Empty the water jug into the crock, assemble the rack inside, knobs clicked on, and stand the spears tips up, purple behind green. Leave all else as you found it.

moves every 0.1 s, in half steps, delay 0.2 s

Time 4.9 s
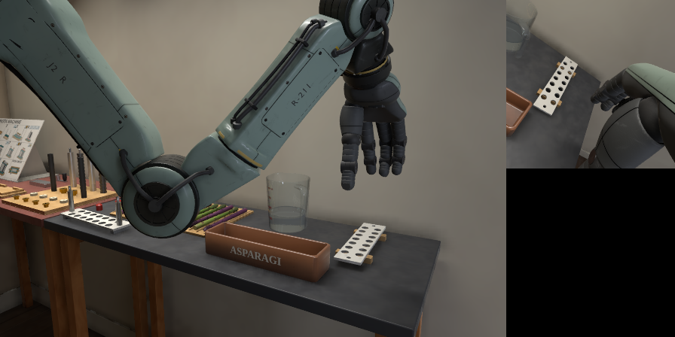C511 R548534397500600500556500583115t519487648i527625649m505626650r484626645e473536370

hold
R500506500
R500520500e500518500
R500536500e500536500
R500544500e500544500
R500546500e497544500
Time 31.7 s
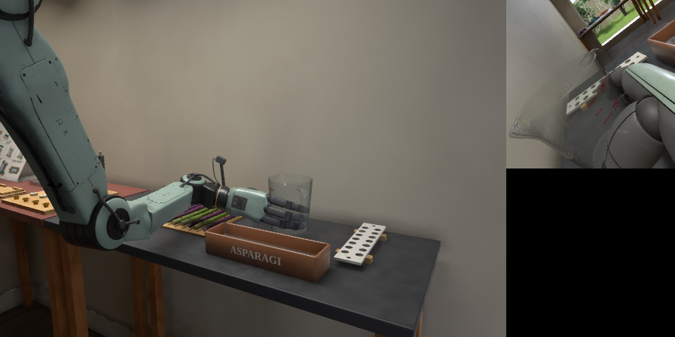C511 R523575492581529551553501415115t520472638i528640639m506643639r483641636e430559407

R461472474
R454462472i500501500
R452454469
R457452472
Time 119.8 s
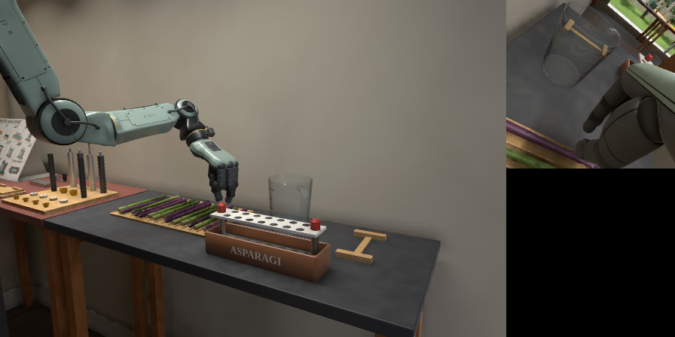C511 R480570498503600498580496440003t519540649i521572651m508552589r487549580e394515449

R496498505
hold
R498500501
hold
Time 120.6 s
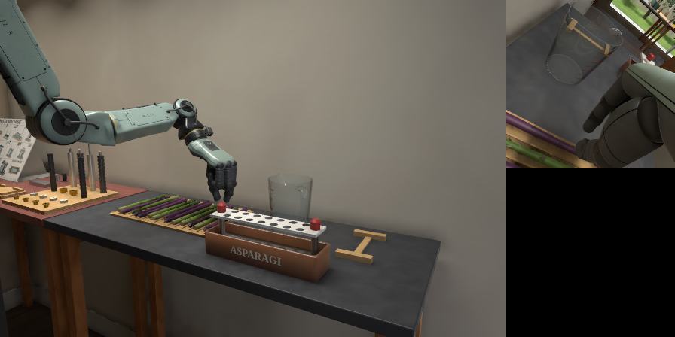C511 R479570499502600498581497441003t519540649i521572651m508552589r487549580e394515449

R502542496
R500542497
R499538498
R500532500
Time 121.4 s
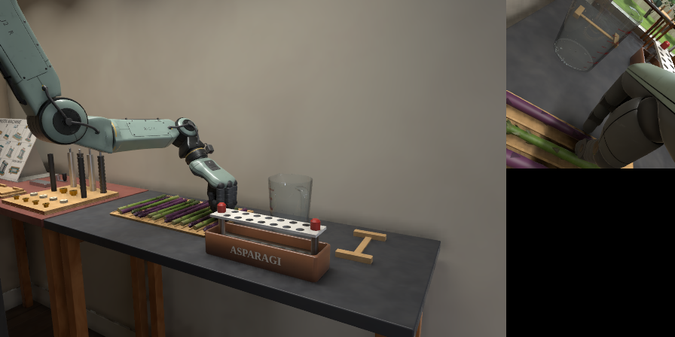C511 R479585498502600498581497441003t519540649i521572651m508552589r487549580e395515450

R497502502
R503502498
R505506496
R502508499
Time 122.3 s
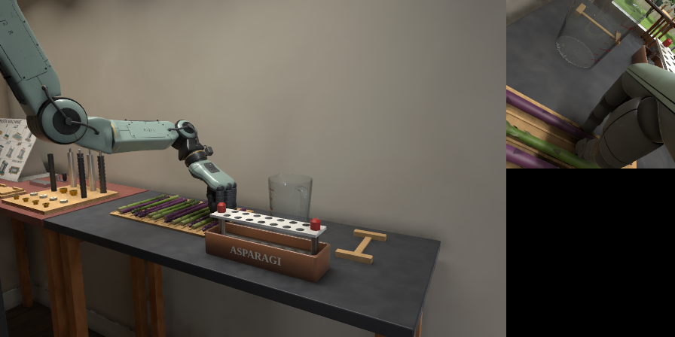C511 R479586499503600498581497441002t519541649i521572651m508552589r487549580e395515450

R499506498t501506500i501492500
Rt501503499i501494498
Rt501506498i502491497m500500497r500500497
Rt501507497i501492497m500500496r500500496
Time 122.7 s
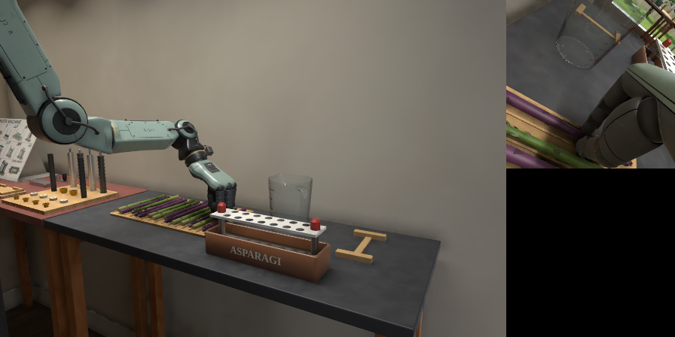C511 R479585499503600499581497441000t519543649i522568652m508552589r487549580e395515450

R498502501i501495498
R498498501m500500496r500500497
R500492500i501497498m500500496r500500497
R505488496
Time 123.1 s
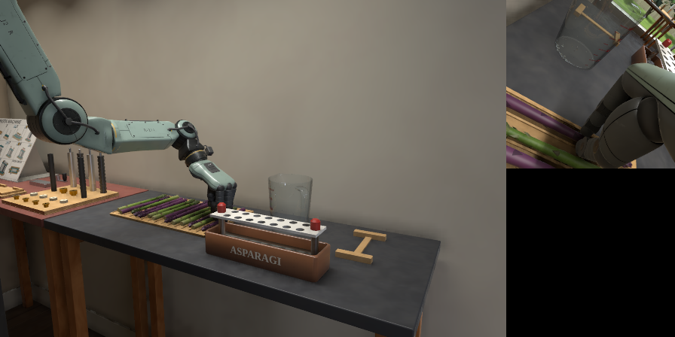C511 R479585498503600498581497441000t519541649i522564651m508552585r487549576e395515450

R511492492i500497498m500500496r500501497
R517500490
R512510493i500497498m500501497r500501497
R503516498t501507498i500498499
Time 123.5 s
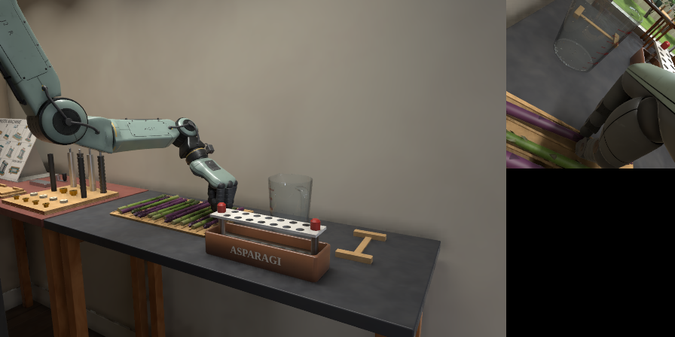C511 R480584497502600498581497441000t519541649i522563651m508552580r487549572e395515449

R497512500t500502499i500499500m500500501r500500501
R497508500t501500500i500501500
Ri500501500
R499508498500500500500t500499500i500501500
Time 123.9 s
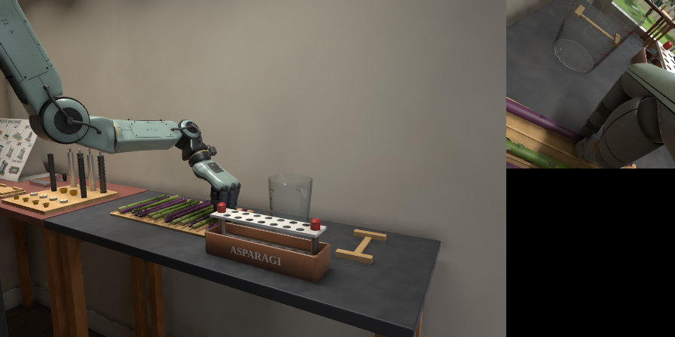C511 R481585497503600498581497441000t519540649i522564651m508553579r487550571e396515450

Ri499503501
Rt500498500i499505501
Rt500496500i499507501
Ri499507500
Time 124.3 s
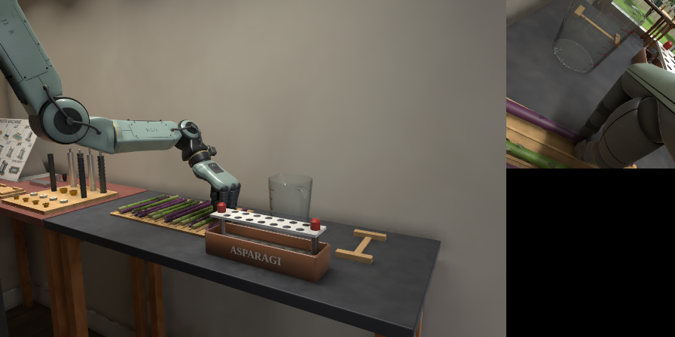C511 R482586497503600499581497441001t519538649i522564651m508553580r487550572e396515449

Rt500495500i499508500
hold
Rt501495501i500502500
Rt501498501i501493499m500500510r500499508
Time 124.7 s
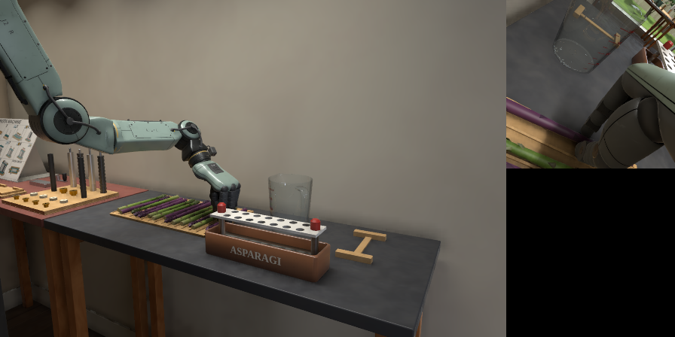C511 R482586497503600499581497441005t519537648i521569652m508553580r487550572e396515449

Rt500499501i501491499
Rt501502500i501494498m500500507r500499505
Rt501505499i501495498m500500498r500500498
R498504501t501506499
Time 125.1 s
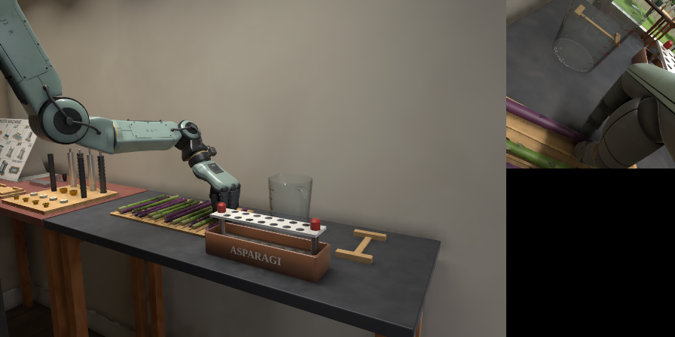C511 R482586497503600499581497441002t519537648i522565651m508552589r487549579e396515449

R498500501t501506499i501494498m500500496r500500496
R500494500t501506499m500500496r500500497
R500484500m500500496r500500497
R499476498m500500496r500500497
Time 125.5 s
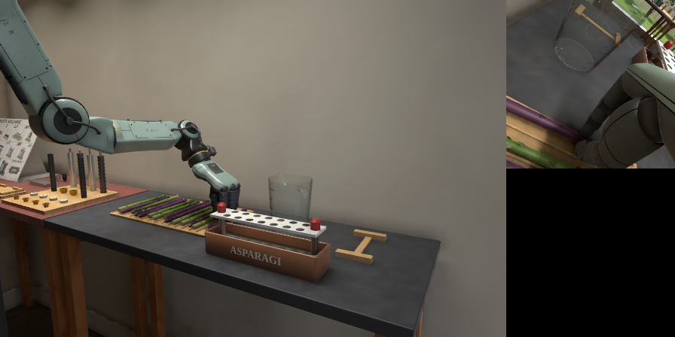C511 R481586497503600499581497441000t519539648i522564650m508552585r487549575e396515449

R499474498m500500496r500501497
R500476500
R500484500m500501498r500501498
hold
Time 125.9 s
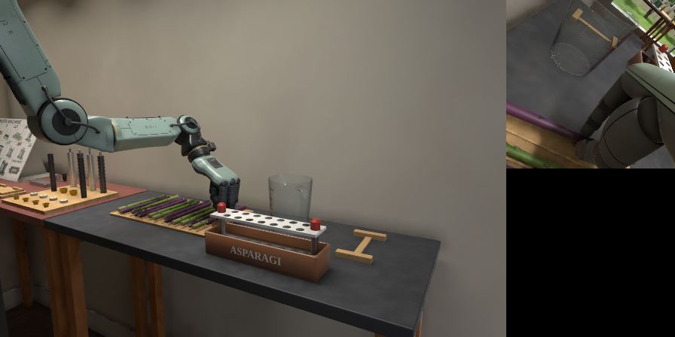C511 R481581497503600499581497441000t519539648i522564650m508553580r487549572e395515449

Rm500501499r500501498
hold
R500498500
R500490500496496498500
R502480499492492496500
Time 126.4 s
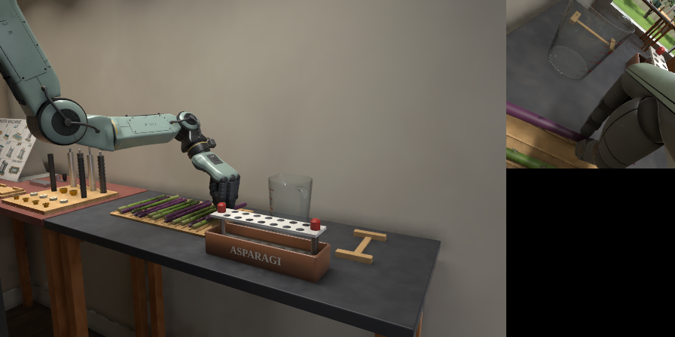C511 R481579497503600498581497441001t519539648i522564650m508554578r487551569e395515449

R504470495488486494500
R504464489484482492500
R508460484480478490500
R513458478479476488500
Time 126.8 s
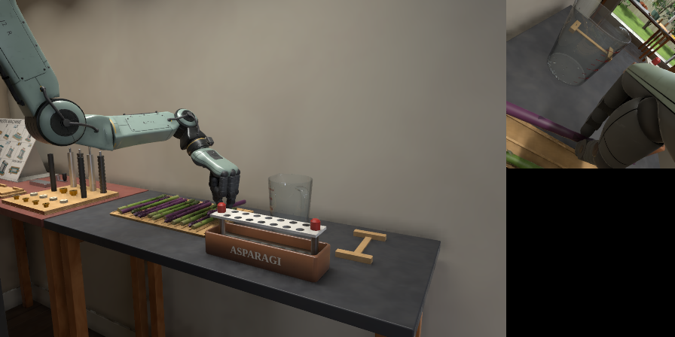C511 R482574496507599492585490448001t519539648i522564650m508554578r487551569e393516447

R517456472478474487500
R519460468476474488500
R524462465476474488500
R526466461478474487500
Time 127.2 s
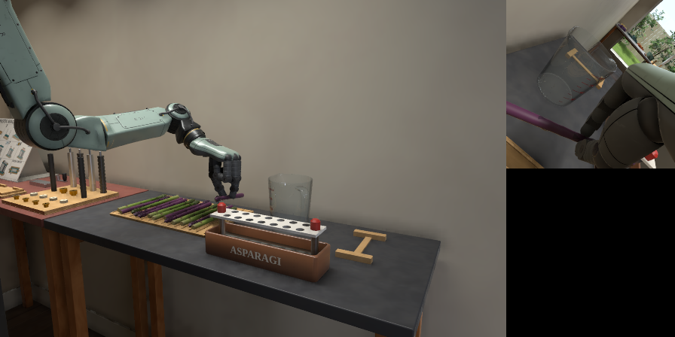C511 R486564490518596478591475468001t519539648i522564650m508554578r487551569e389518443

R527468460478474487500
R529470456476474485500
R529472456476474485500
R531472454478476487500
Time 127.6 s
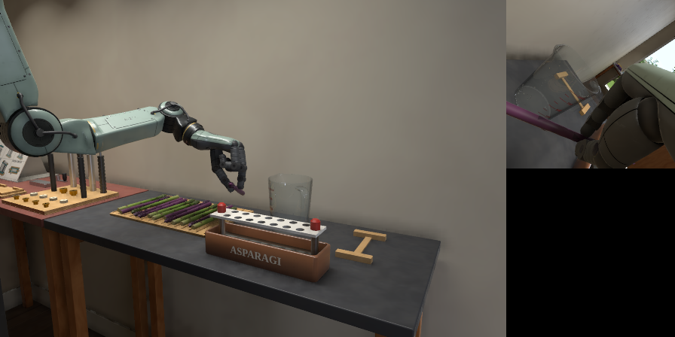C511 R492556481532588466593463492001t519539648i522564650m508554578r487551569e384521435

R531472454478476487500
R531474454476474485500
R531476454478474484500
R531476454478476484500
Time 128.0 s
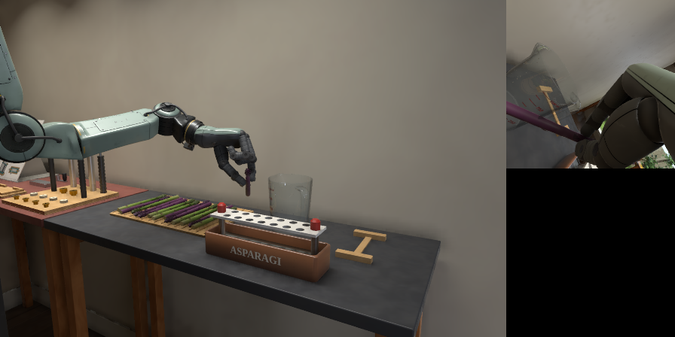C511 R500550470548578459588455517001t519539648i522564650m508554578r487551569e379522428

R528476454475476484500
R529476456475476484500
R528478457475478484500
R528480457477478482500
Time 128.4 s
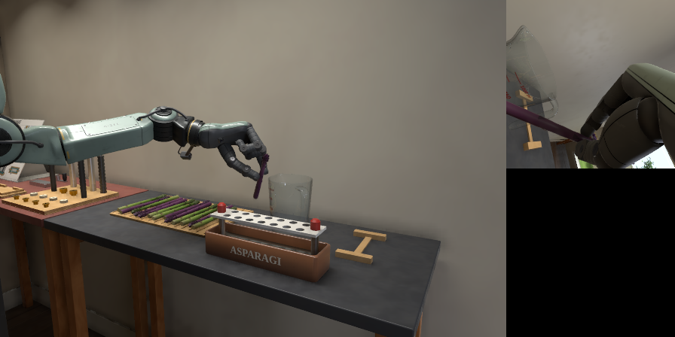C511 R507544460564564457577451542001t519539648i522564650m508554578r487551569e374523423

R528482457477480482500
R526482458477480482500
R526484461474480482500
R526486461473482480500
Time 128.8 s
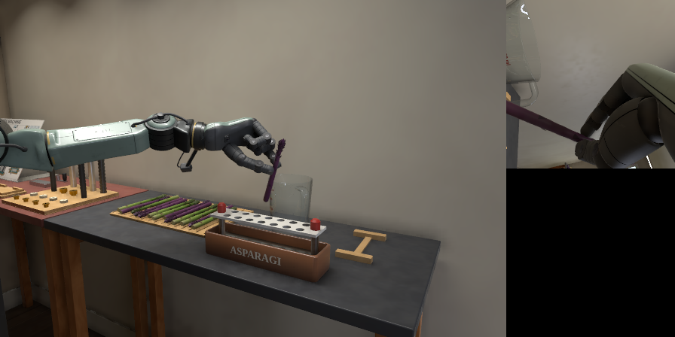C511 R514538451578547458562452562001t519539648i522564650m508554578r487551569e372523421

R524486462474482479500t501507499i501495499
R522490463476482481500
R522494463474482482500
R522498466473484480500
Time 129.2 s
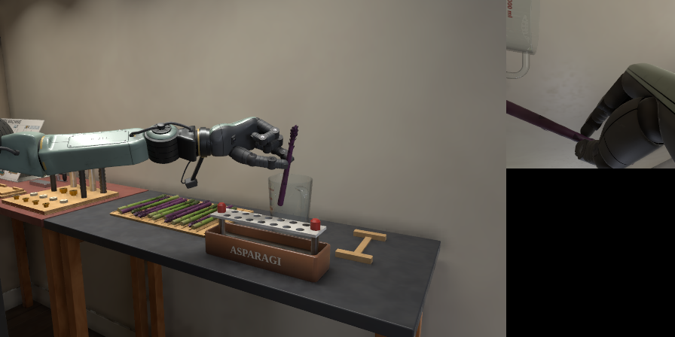C511 R520535443589526463545458579000t519540649i522565650m508554578r487551569e372523420

R520504470472486483500
R518508471472488486500
R513512478474490492500
R509510486478490497500
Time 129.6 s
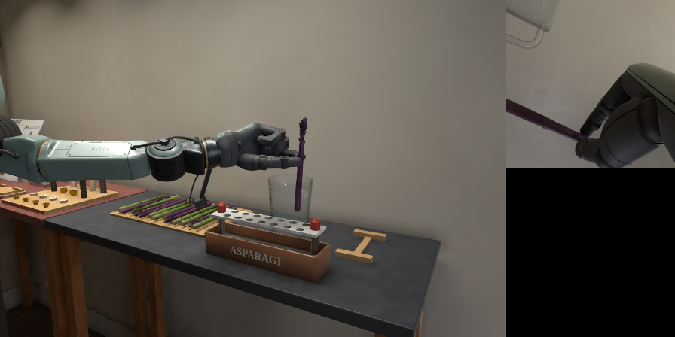C511 R525534436595507470530472591000t519540649i522565651m508554578r487551569e377523420

R504508492483494500500
R502506496490496503500
R502502499494498502500
hold
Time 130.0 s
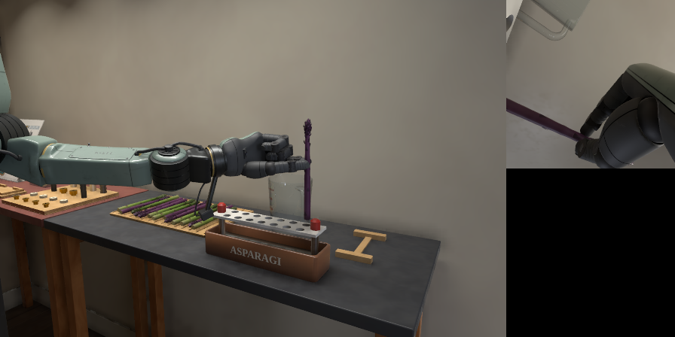C511 R527536433597500476524485596000t519540649i522565651m508554578r487551569e379523419

R500500500
hold
hold
R500504500
R498508501
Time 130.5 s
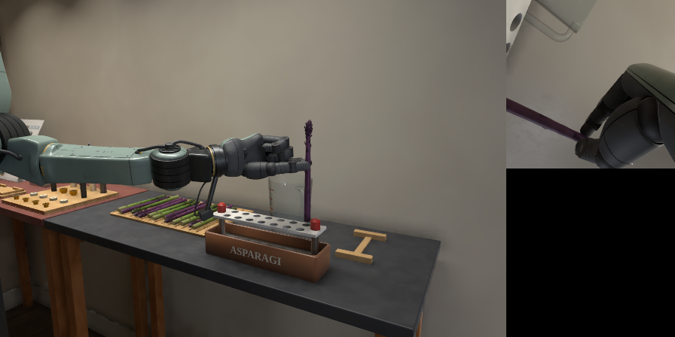C511 R527536433597500476523487596000t519540649i522565651m508554578r487551569e379523419

R498514501
R500518500
R500512500
hold
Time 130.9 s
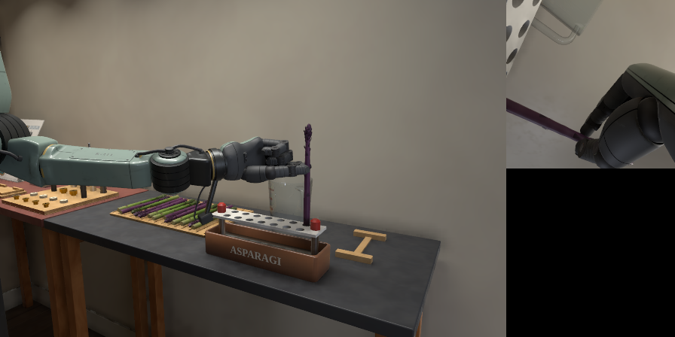C511 R527539433597500476523487596000t519540649i522565651m508554578r487551569e380522419

hold
R500514500
R500530500
R502544499501500502500
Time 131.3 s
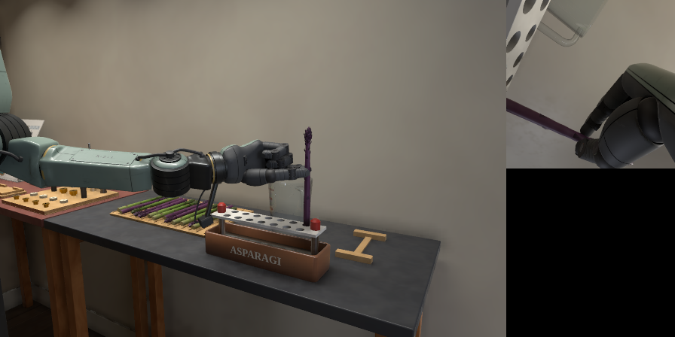C511 R527541433597500476523487596000t519540649i522565651m508554578r487551569e380522419

R500554497
R500554497501500502500
R500548497
R500538500501500502500
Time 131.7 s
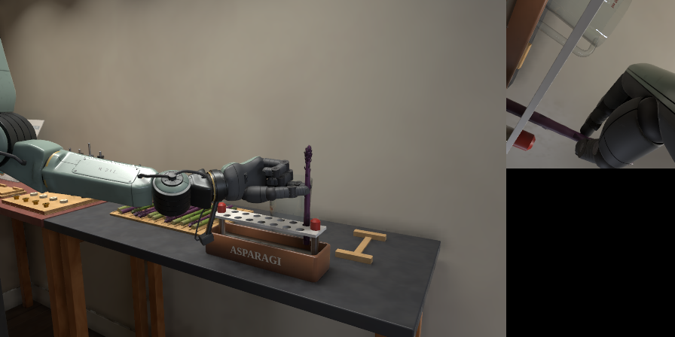C511 R527552433597501476524487596000t519540649i522565651m508554578r487551569e383522419

R500532500
R500524500
R500518500
R500510500
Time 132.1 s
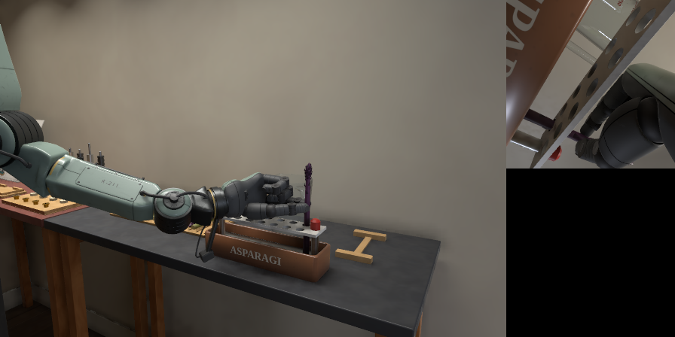C511 R527559433597502476524486596000t519540649i522565651m508554578r487551569e387522419

hold
hold
R498500501
hold
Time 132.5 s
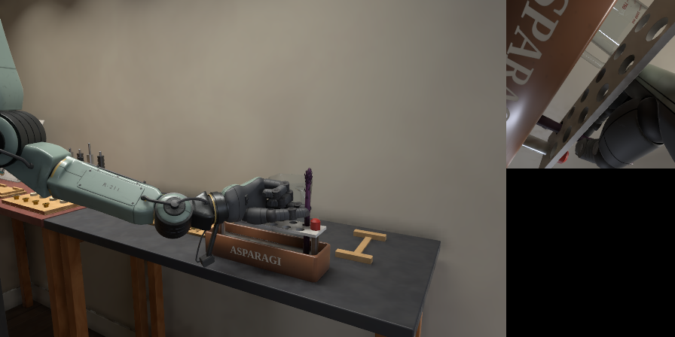C511 R527560433597502476524486596000t519540649i522565651m508554578r487551569e387521419

hold
Rt500503499i500497499
Rt501500500i500499500
Rt500499500i500501500
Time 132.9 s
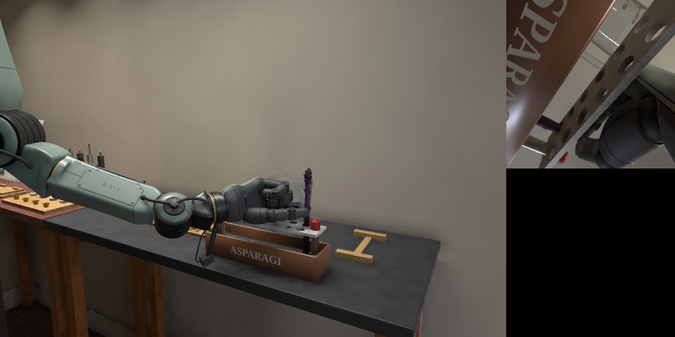C511 R527560433597502476524486596000t519540649i522565651m508554578r487551569e387521419

hold
Rt500499500i500501500
Rt500499500i500502500
Rt500495500i499505500m500500501r500500501
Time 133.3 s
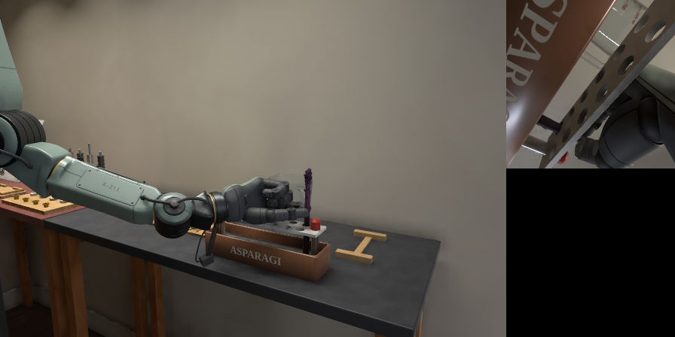C511 R527560433597502476524486596002t519538649i522566651m508554578r487551569e387521419

Rt500494500i499510500m500499505r500498505
Rt500497500m500497505r500498507
R500500500i499505500m500500504r500499507
Rt500502500m500500503r500500505
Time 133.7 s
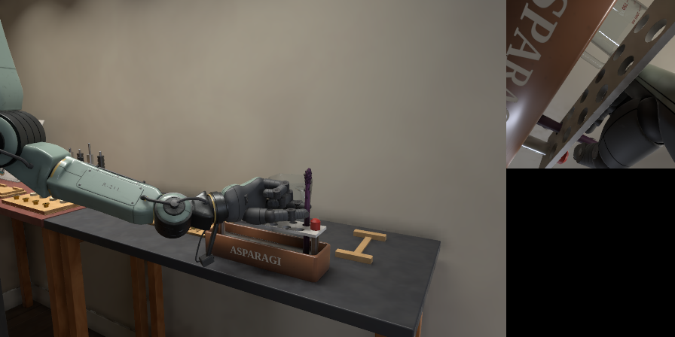C511 R527560433597502476524486596011t519533649i521575651m508552582r487549574e387521419

Rt500503500m500500503r500500503
R490500503i500500499m500500503r500500502
R473500508m500500503
R460498510502500499500t500504500i500496500m499500504
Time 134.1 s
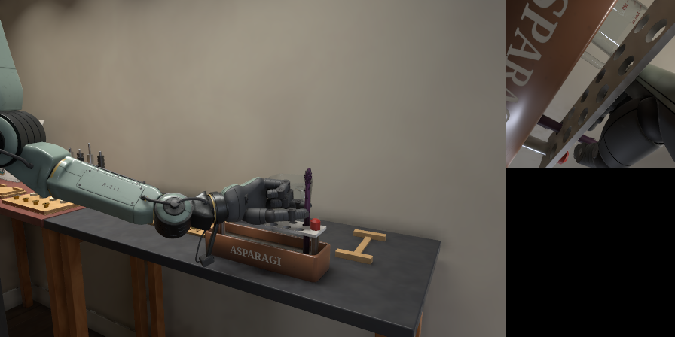C511 R526560433597502476524486596009t519536649i521576651m508552586r487549579e386522419

R454494512504502499500t500504499i500495499m499500502
R457488512512508499500t500502500i500499500m500500501
R464482515522512499500t500501500i500499500
R472480516526514501500t500504499i500496499m500500499r500500499
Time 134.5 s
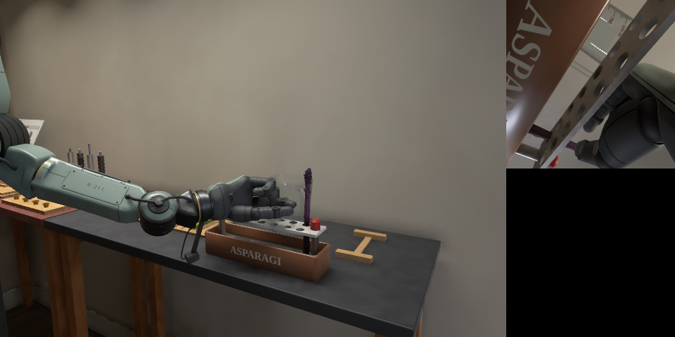C511 R517559435597503474526482595003t519540649i521572650m508552589r487549579e376523420

R478482517524512502500t500501500i500499500m500500501r500500501
R480482517523510500500
R483482518523510500500
R485486516521510502500t500499500
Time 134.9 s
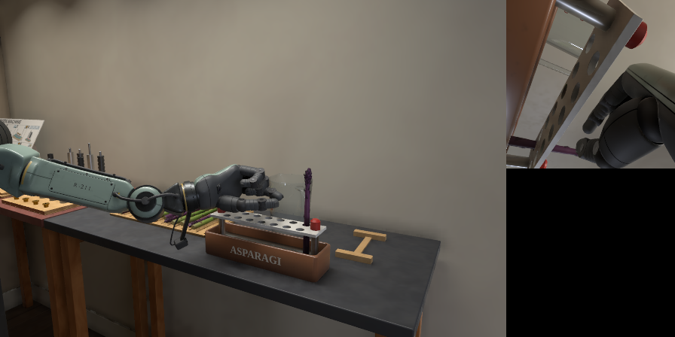C511 R512555439594510466535465587002t519541649i521571650m508552590r487549580e369523420

R488490517520510503500
R489488518521510502500
R490490520521508502500
R490492520520508503500
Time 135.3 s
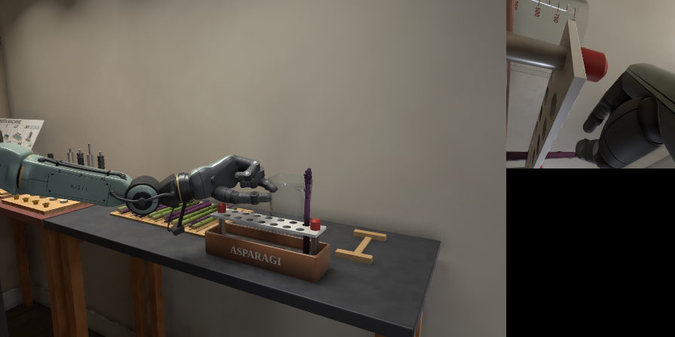C511 R509553442591518462542452577003t519540649i521572650m508552590r487549580e366523419

R491494522520510503500
R491494524521510504500
R491494524519510506500
R489498528520510507500
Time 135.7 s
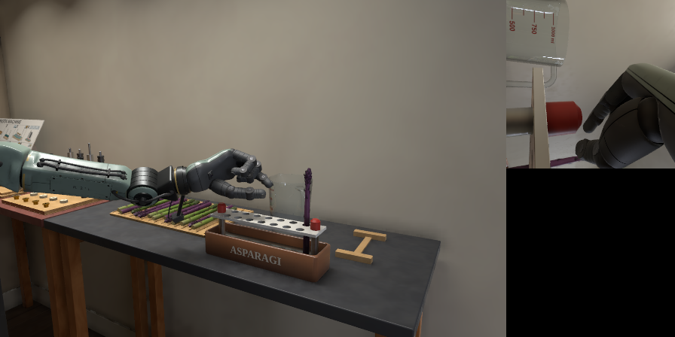C511 R506551447587526459548442566003t519540649i521572650m508552590r487549580e366523418

R487500532523512508500
R488502537523514508500
R485508544526516511500
R483512548528520514500
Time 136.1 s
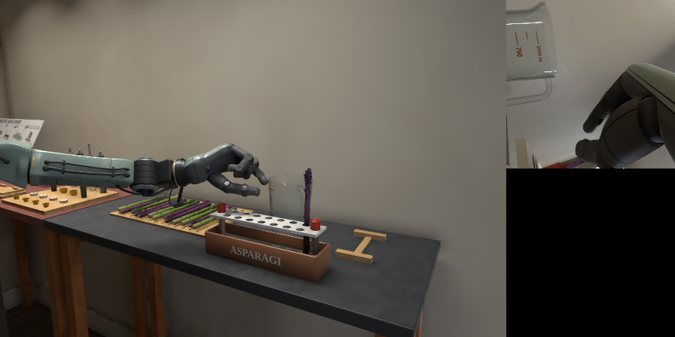C511 R503552454582538456557435551003t519540649i521572650m508552590r487549580e367523419

R481514552528520517500
R480516553528520517500
R478518554526520518500
R476518555527520520500
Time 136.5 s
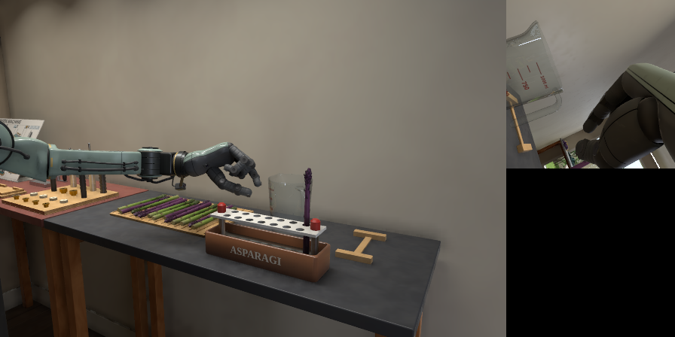C511 R499556465570556455570434527003t519540649i521572650m508552590r487549580e373523423

R476518555527522520500
R475518554526522518500
R475518554524520519500
R474518552526520521500
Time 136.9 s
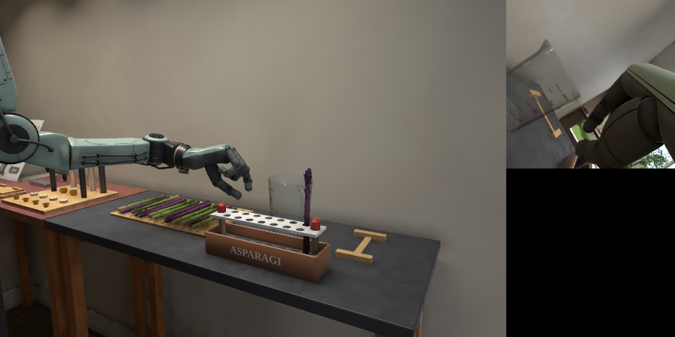C511 R492561477554573459581441502003t519540649i521572650m508552590r487549580e380522432

R476516551527522520500
R477518550527522520500
R477518550526520521500
R475520546524520519500
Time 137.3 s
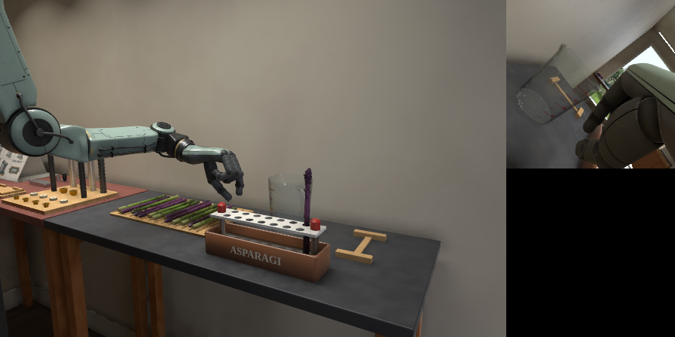C511 R486566489536587468587456478003t519540649i521572650m508552590r487549580e386519442

R475520544526522518500
R477522540526522521500
R480522537526520521500
R484524532523520518500
